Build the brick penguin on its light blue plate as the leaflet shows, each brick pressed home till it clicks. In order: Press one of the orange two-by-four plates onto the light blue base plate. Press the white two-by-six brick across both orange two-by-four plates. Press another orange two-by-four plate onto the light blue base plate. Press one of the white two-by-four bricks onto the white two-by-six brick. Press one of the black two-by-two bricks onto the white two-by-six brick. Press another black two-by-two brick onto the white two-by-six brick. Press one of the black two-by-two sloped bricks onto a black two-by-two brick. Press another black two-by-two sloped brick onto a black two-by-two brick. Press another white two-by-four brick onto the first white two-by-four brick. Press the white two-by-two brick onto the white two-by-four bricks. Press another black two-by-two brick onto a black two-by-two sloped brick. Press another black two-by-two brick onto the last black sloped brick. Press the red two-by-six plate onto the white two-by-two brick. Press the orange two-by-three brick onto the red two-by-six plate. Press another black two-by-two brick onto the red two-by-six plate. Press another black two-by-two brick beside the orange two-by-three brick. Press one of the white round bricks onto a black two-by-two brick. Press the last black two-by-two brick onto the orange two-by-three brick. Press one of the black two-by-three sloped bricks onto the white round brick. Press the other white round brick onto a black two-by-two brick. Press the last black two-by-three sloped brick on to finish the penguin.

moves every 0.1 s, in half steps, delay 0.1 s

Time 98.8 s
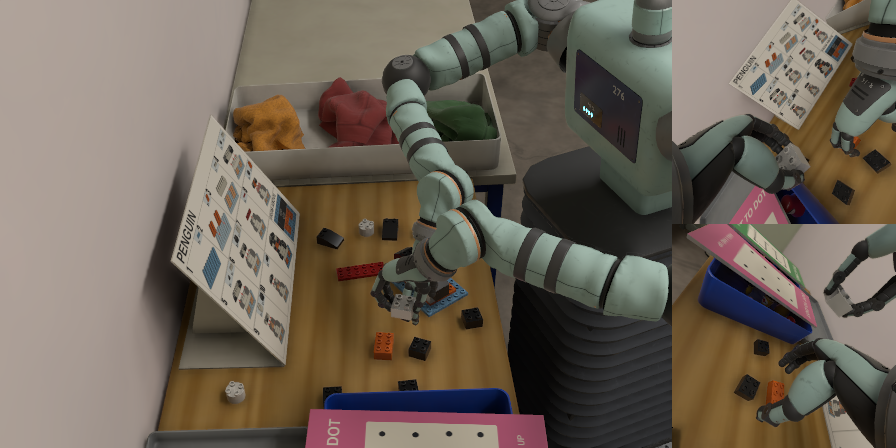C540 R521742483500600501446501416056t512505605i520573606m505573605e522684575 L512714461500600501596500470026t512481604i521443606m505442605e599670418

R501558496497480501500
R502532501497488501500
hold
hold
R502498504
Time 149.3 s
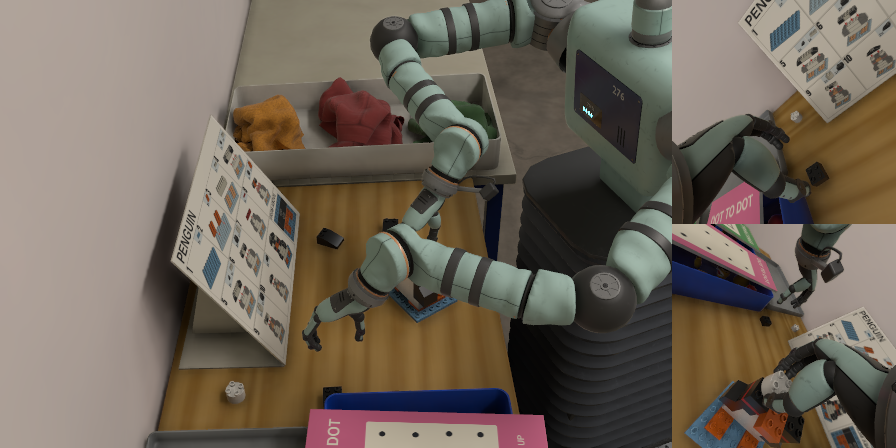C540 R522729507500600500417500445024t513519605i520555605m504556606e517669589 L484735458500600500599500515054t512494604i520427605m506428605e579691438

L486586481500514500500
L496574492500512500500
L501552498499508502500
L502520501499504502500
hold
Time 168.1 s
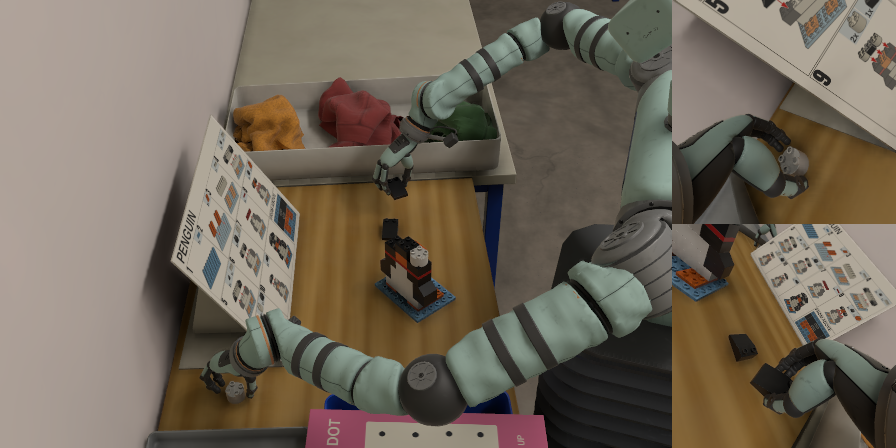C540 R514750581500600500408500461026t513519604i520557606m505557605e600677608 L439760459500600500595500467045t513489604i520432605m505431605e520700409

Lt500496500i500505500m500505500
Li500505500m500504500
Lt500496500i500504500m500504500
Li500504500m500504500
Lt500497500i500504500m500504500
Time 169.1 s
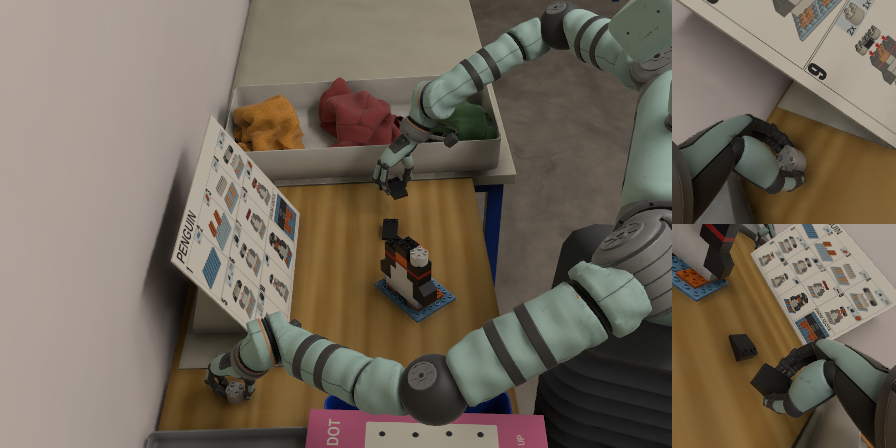C540 R514750581500600500408500461026t513519604i520557606m505557605e600677608 L439762459500600500595500467029t513483604i520441605m505442605e520701409

Lt501481495i499509498m500506497
Lt501486497i499507499m500505498
L501494498t501485496i499508498m499507497
Lt501485496
L503496499t501483495i499510497m499509497
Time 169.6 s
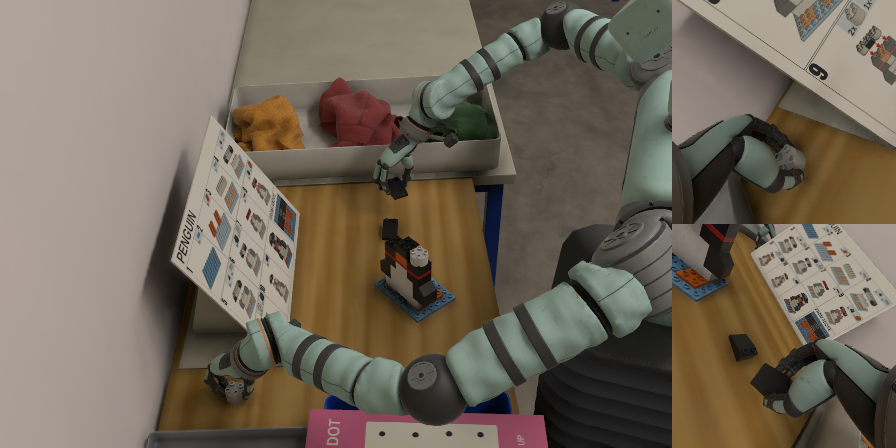C540 R514750581500600500408500461026t513519604i520557606m505557605e600677608 L439762459500600500595500467025t513480604i520443605m505442605e520701409

Lt502482496
Lt502482495
Rt502525492m499489496 L503484499500502500500t502481495i499510498
L503464499500508500500t502480494m500509497
L503444499500518500500i498511497
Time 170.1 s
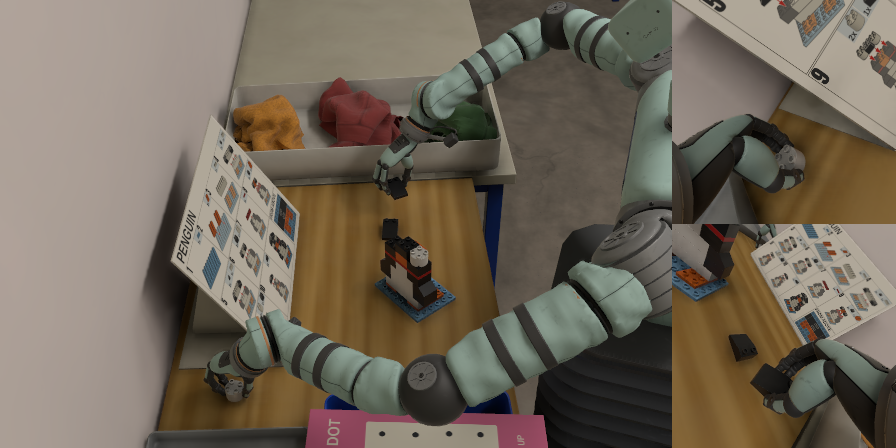C540 R514750581500600500408500461026t512519604i520557606m505557605e600677608 L439760459500600500594500466025t513480604i521443605m505443605e520700409

L504430501500530500500t502479494m500510497
L506424502500536500500t502478493i498512496
L509422504500536500500t502476492m500511496
L513424509500536500500
L517426511500538500500
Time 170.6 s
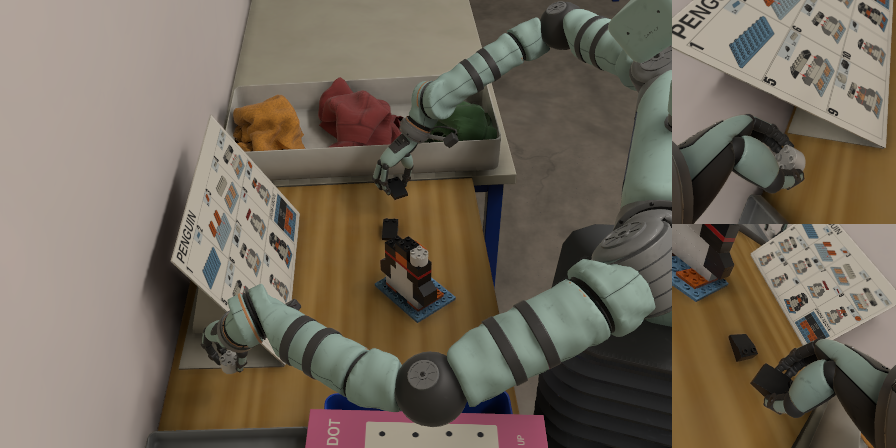C540 R514750581500600500408500461026t512519604i520557606m505557605e600677608 L441741460499600500580500440024t513480604i520443605m505443605e519692403

L522428514501538498500
L530432523501536498500
L538444530500536500500
L547460538500538500500
L554476546501538498500
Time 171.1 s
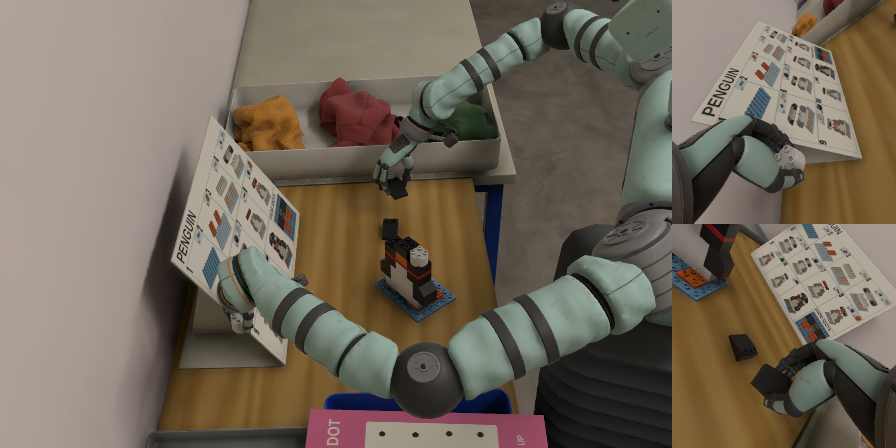C540 R514750581500600500408500461026t512519604i520557606m505557605e600677608 L448724466499600500553500415024t512480604i520443605m505443605e517686401

L557488548501536498500
L557496548500536500500
L558498546498536499500
L560496547499536497500
L559496549501538498500e493502524
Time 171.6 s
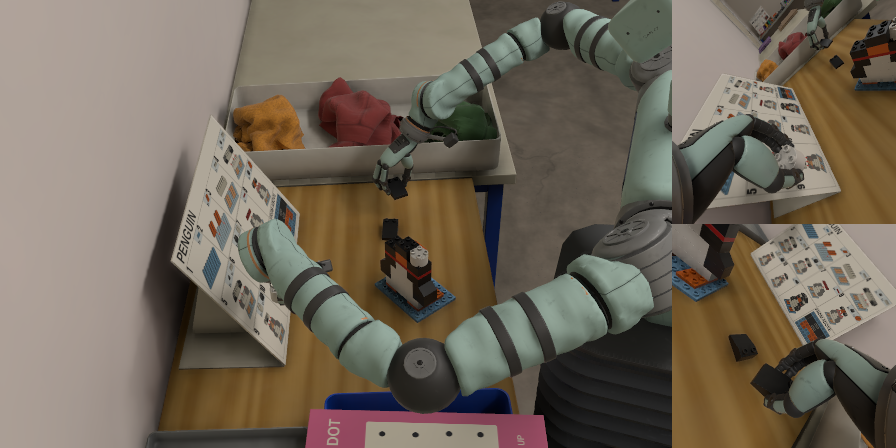C540 R514750581500600500408500461026t512519604i520557606m505557605e600677608 L464722480499600500520500402024t512480604i520443605m505443605e517687404

L557498548501538498500
L558498546500536500500
L558496546500536500500
L557496548501538498500
L557498548501536498500
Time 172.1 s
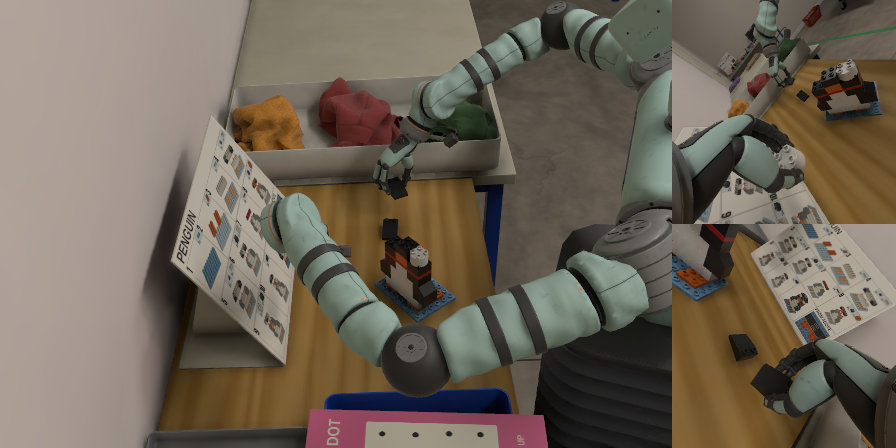C540 R514750581500600500408500461026t512519604i520557606m505557605e600677608 L480722493499600500484500401024t512480604i520443605m505443605e515688411

L558498546500536500500
L558496546500538500500
L558498546500536500500
L557498548500536500500
L558498546501538498500
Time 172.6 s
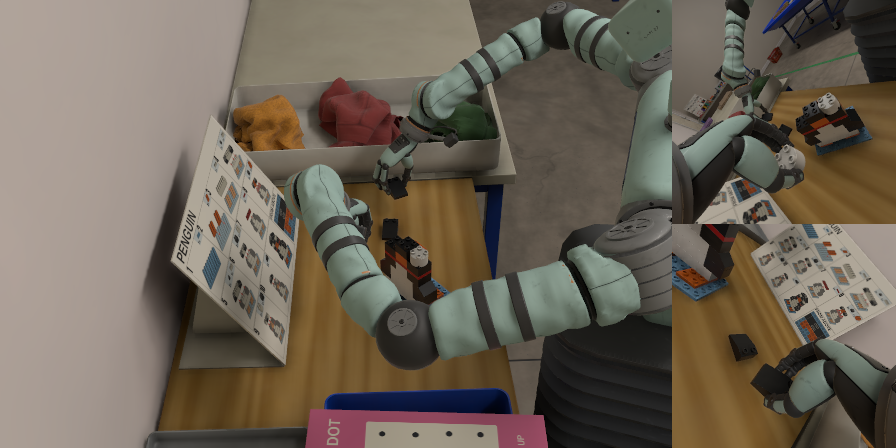C540 R514750581500600500408500461026t512519604i520557606m505557605e600677608 L495722507499600500450499413024t512480604i520443605m505443605e514689423

L558498546501536498500
L557502545500536500500
L550508541500534500500
L538516530500526500500
L523514516500518500500t503477492i498513496
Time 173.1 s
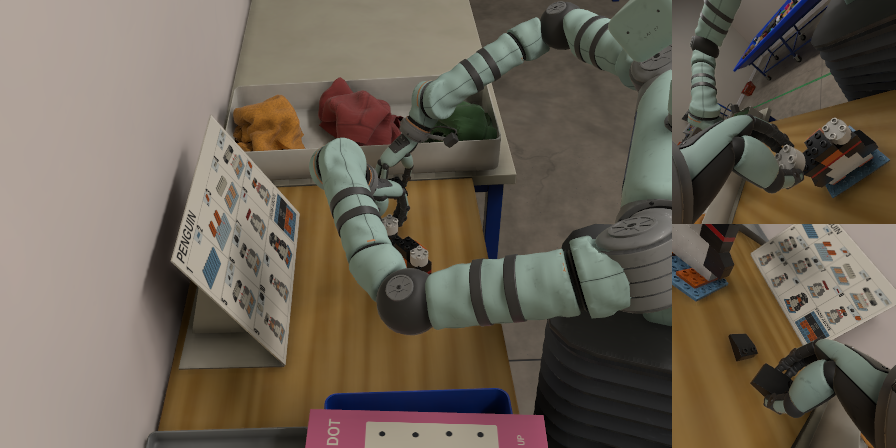C540 R514750581500600500408500461026t512519604i520557606m505557605e600677608 L510724520500600500424500435024t512480604i520443605m505443605e514690438

hold
L504498498
hold
hold
hold
hold
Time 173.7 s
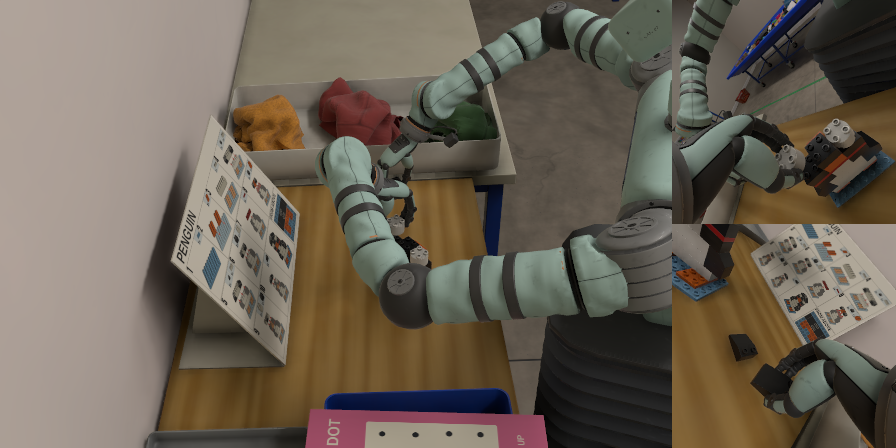C540 R514750581500600500408500461026t512519604i520557606m505557605e600677608 L512726521500600500421500439024t513480604i520443605m505443605e515691442

L501498496
L499498494
hold
hold
hold
L504518498
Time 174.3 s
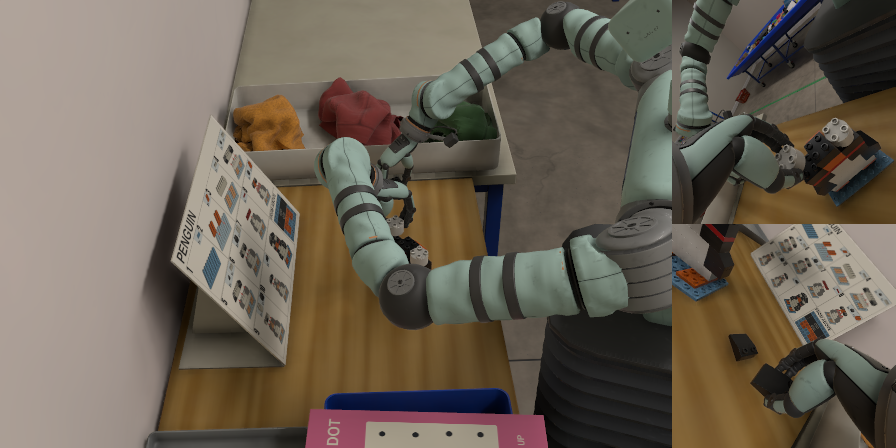C540 R514750581500600500408500461026t512519604i520557606m505557605e600677608 L511726521500600500421500439024t513480604i520443605m505443605e515691441

L506536499
L504528498
L503514495
L503508495
L502506497
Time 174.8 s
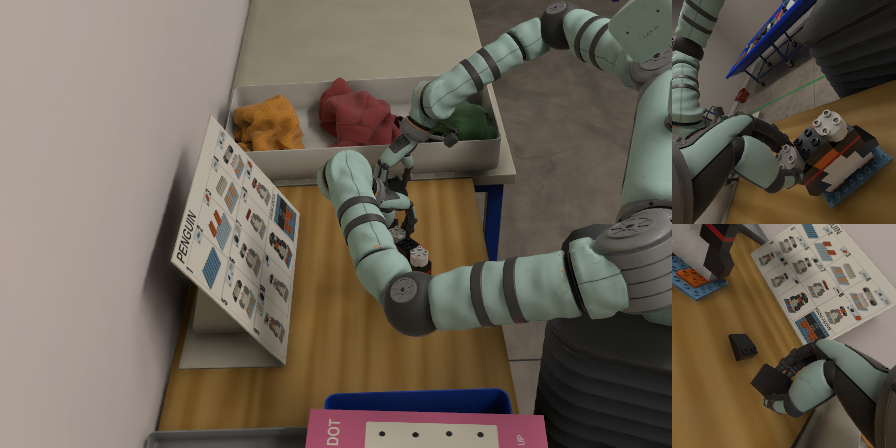C540 R514750581500600500408500461026t512519604i520557606m505557605e600677608 L512733521500600500421500439024t513480604i520443605m505443605e516695441

Ri498486495m500489496 L501512498
L501518498
L502514497
L501512496
L499512497
Li498511497
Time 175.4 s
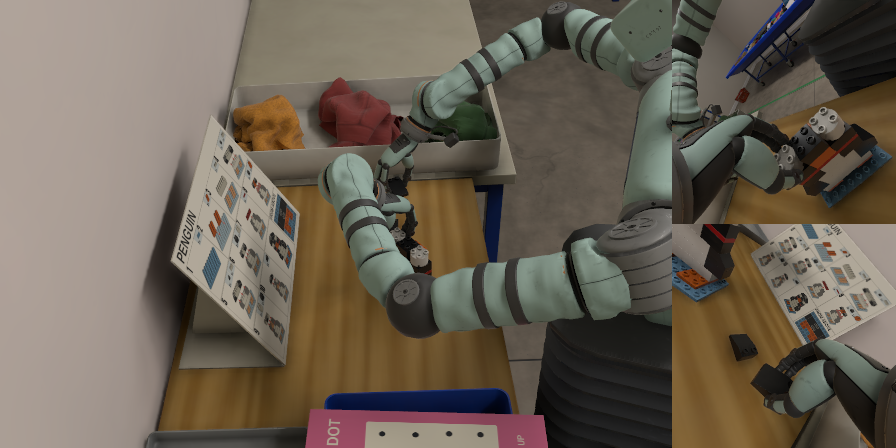C540 R514750581500600500408500461026t512519604i520557605m505557605e600677608 L512734521500600500421500439024t513480604i520444605m505444604e517696442

R501494496 Lt502482495i499508498m500508498
R511478483500498500500 L499504497t500494499i500503499m500503499
R523462470500494500500 L499496497t500501500i500499500m500499500
R533452447500492500500 L501496496t500501500i500499500m500499500
R539450427500492500500 Lt500502500i499499500m500498500
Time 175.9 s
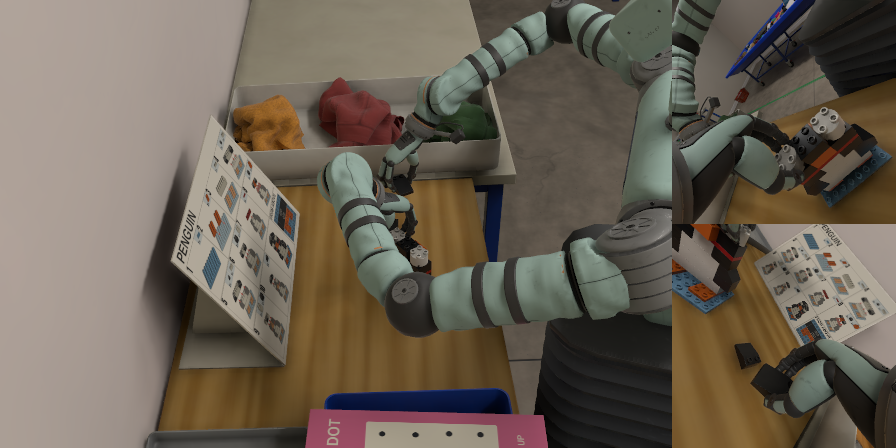C540 R518745576500600500409500459026t512519604i520557605m505557605e602674609 L512734521500600500421500439027t513482604i521442605m505442605e517695442

R538452415500492500500 Lt500502500i500498500m500498500
R532454408498490499500 L502492497t500505500i500494500m500494500
R526458407498490499500 L501468498t500506500i500491500m500492500
R520462405500490500500 L494444494i500493500
R514464403500490500500 L471434483
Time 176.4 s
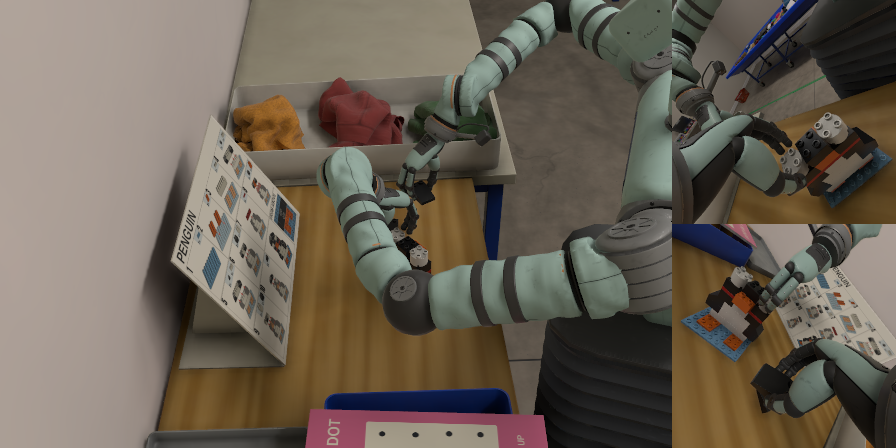C540 R526733553499600500413499451026t512519604i520557605m505557605e602668610 L512729521500600500421500439039t513487604i521435605m505435605e516694441

R508466402499490497500 L442436471
R497468400498490499500 L422462462
R489472401500490500500 L412496458t500500501m501500501
R483478402500490500500 L422534462
R478484406500492500500 L441564470
